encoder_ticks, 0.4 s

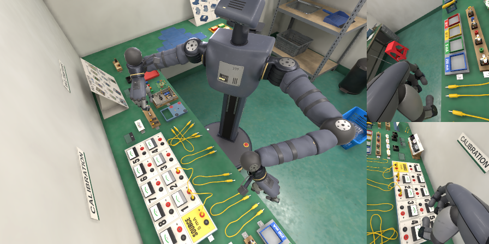R joints 61 59 -25 117 86 -94 30, 468 -247 371, -7 19 -98, 93 37 0, 12, tips 18 28 106, 17 66 108, 6 43 74, -10 41 66, -21 39 60. L joints 89 47 -100 97 63 -106 136, 544 333 162, 2 -2 -100, -6 -100 2, 13, tips 17 -27 107, 17 -67 108, 6 -43 74, -10 -40 66, -22 -39 60. Torso joints 719. Base. Camera 837 203 975, -47 -36 -81, -50 86 -9
2745,2724,1765,3383,3028,982,2391,12,18,28,106,17,66,108,6,43,74,-10,41,66,-21,39,60,3063,2587,915,3153,2763,846,3590,13,17,-27,107,17,-67,108,6,-43,74,-10,-40,66,-22,-39,60,719,0,0,2048

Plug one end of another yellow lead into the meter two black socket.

2753,2721,1765,3380,3032,976,2393,12,18,27,106,18,67,107,6,44,75,-10,41,66,-21,39,59,2971,2524,885,3019,2757,900,3682,13,17,-27,107,17,-66,107,6,-43,73,-10,-40,65,-21,-39,60,715,0,0,2048
